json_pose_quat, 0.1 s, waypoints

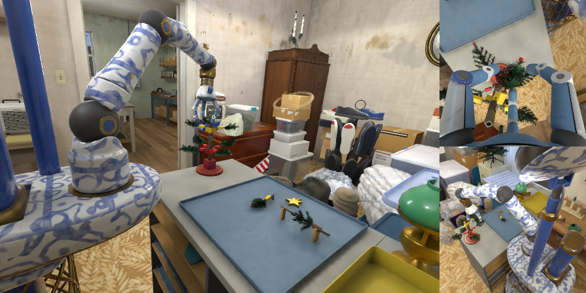R 498 183 285, -16 -20 -97, -63 78 -6, 56, tips 0 -35 146, 30 18 146, -33 19 146. Base. Camera 1 -619 456, 56 77 -29, 81 -58 5
{"arm": {"position": [0.498, 0.183, 0.285], "rotation": [0.111, 0.326, -0.936, 0.069], "gripper": 0.056, "thumb": [0.000, -0.035, 0.146], "index": [0.030, 0.018, 0.146], "middle": [-0.033, 0.019, 0.146]}, "base": [0.000, 0.000, 0.000]}

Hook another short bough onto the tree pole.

{"arm": {"position": [0.505, 0.182, 0.279], "rotation": [0.111, 0.326, -0.937, 0.068], "gripper": 0.041, "thumb": [0.000, -0.027, 0.144], "index": [0.023, 0.014, 0.144], "middle": [-0.024, 0.012, 0.144]}}
